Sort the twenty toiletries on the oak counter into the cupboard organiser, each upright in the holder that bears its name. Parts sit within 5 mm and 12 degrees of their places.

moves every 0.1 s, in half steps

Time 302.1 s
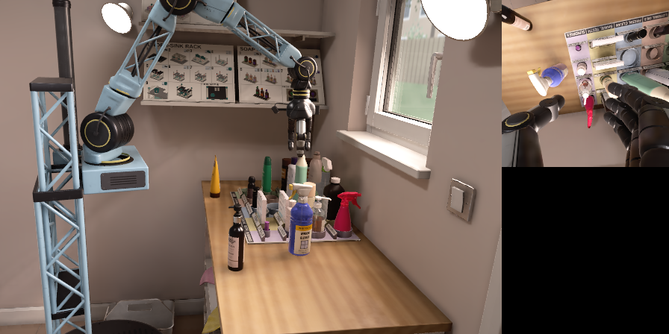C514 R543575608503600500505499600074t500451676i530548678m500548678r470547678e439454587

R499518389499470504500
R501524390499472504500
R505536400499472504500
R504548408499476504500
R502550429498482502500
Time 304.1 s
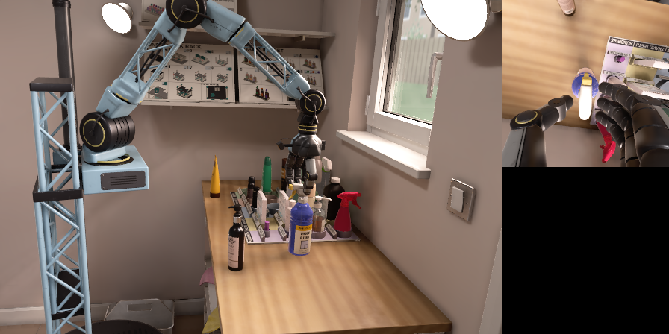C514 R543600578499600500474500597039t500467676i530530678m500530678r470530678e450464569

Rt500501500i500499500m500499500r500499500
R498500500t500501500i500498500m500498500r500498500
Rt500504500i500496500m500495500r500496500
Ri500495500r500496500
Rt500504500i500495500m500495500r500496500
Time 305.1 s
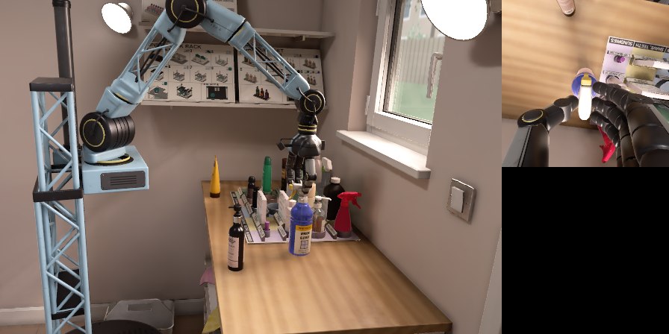C514 R543600578499600500474500597021t500476676i530520678m500520678r470521678e450464569

Rt500501500i500496500r500496500
Rt500499500i500496500r500496500
Ri500496500r500496500
Ri500501500r500496500
Ri500501500r500496500
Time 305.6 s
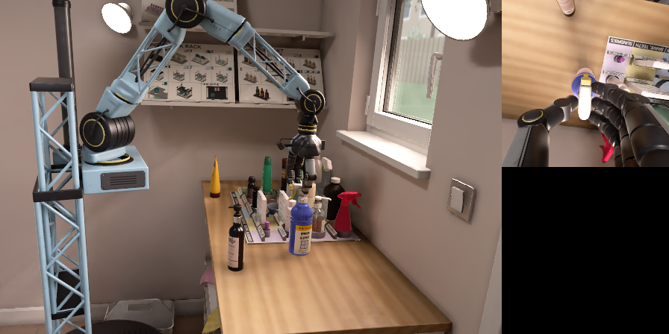C514 R543600578499600500474500597022t500475676i530518678m500521678r470516678e450464569

Rt500503499i500498499m500498499r500499500
Rt500511496i500493498m500494498r500496498
Rt500512496m500493498r500495498
Rt500513495i500493498m500493498r500493497
Rt500513495i500492497m500492497
R500484500r500492497
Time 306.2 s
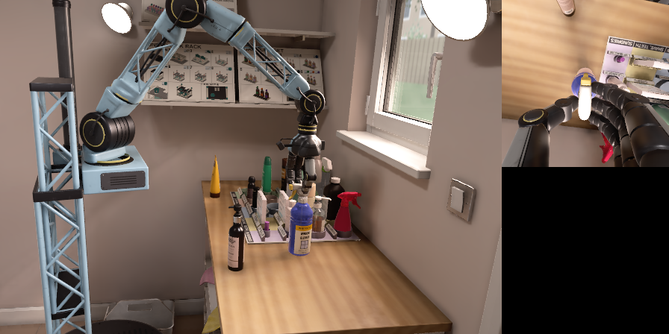C514 R543600578499600500474500597018t500478675i530516678m500519678r470515677e450464569

R500458500t500513495
R501426504t500515494
R498398513t500517494i500491497m500491497r500491497
R497392521t500519493i500490497m500490497r500490496
R497394529500502500500t500519492i500489496m500489496r500489496
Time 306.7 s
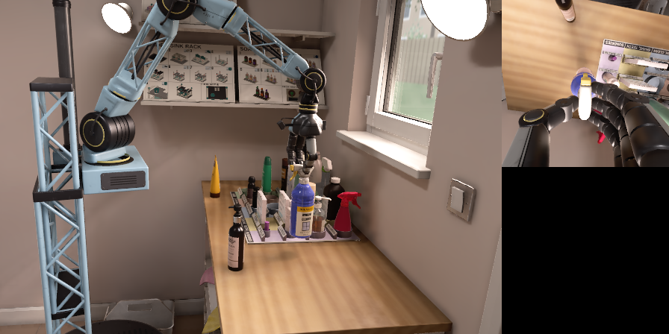C514 R543581580499600500474500597017t500479675i530516678m500519678r470516678e441457572

R496398537t500519492m500488496
R496400545502504500500
R492410558
R490422571500504502500
R486438584500504502500
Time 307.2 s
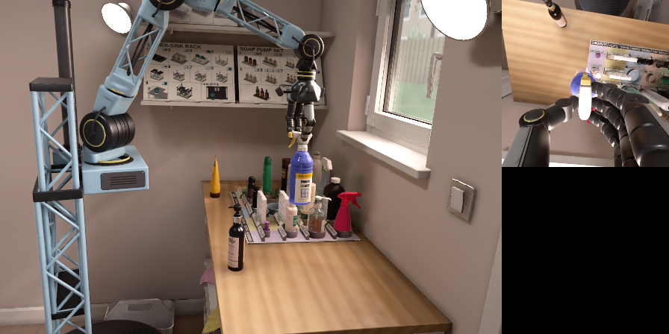C514 R541556594500600501478499597017t500479675i530516678m500519678r470515678e432451580

R484454594502504502500
R480470597
R479484601502504500500
R477494603
R477500603500504500500
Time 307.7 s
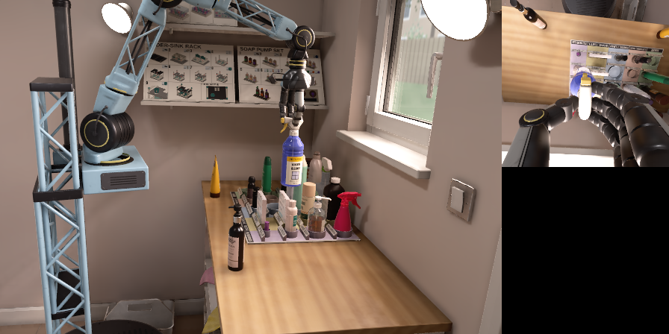C514 R536550620499600502481498598017t500479675i530516678m500519678r470515678e429449589

R477506601e508502521
R477510601502504502500e512504520
R479514599
R481520603502502500500
R484530598502502500500
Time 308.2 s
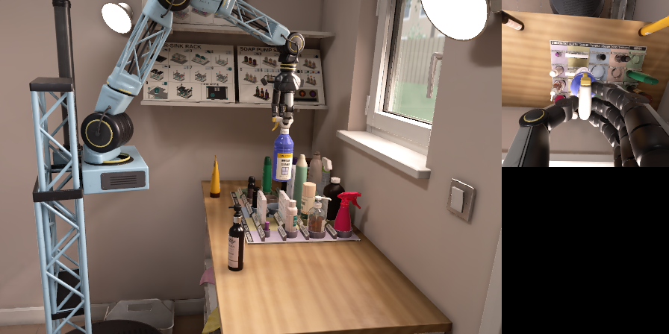C514 R530555648499600502484498599017t500479675i530515678m500519678r470515678e433450596

R491544589
R496562574
R500578557
R500588536
R501592518
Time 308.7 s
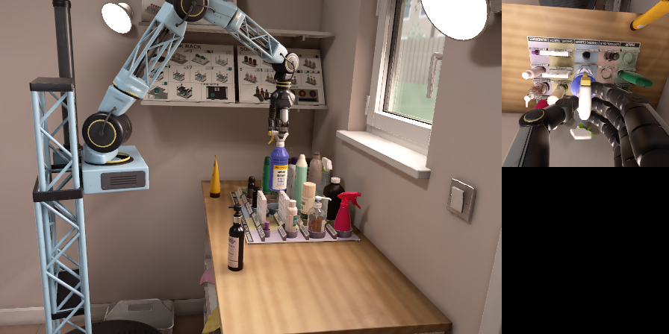C514 R529574666498600502485498599017t500479675i530515678m500519678r470515678e444457604

R501578506
R500552502
R498526498
R498508498
hold
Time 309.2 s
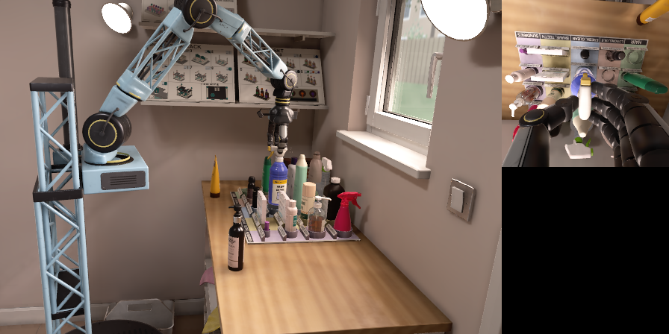C514 R529587667498600502485497599017t500479675i530515678m500519678r470515678e450461605

hold
hold
hold
hold
R500504500
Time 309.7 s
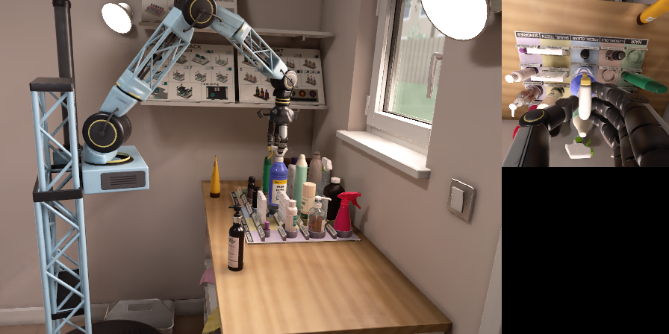C514 R529587667499600502485497599017t500479675i530515678m500519678r470516678e450461605

R500512500
R500518500
R500518500
R500522498
R500524500
